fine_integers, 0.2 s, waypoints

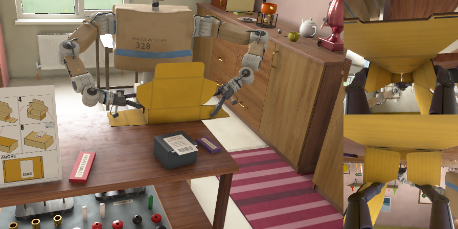R 482 -85 878, -11 98 -16, -99 -12 -1, 66, tips 0 -43 146, 0 40 146. L 448 195 826, 9 -78 -62, 99 11 0, 126, tips 0 81 142, 0 -80 143. Base. Camera 1841 -256 1497, -88 19 -44, 18 98 6
48208,-8450,87783,-14177,12533,12024,6636,0,-4301,14590,0,3994,14623,44789,19464,82627,15707,17518,-7623,12610,0,8081,14216,0,-7965,14324,0,0,0

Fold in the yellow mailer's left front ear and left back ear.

48089,-8491,86878,-14144,12618,12039,7254,0,-4451,14600,0,4351,14635,44793,19248,82774,15717,17521,-7623,12610,0,7919,14260,0,-7821,14366,7,-9,2
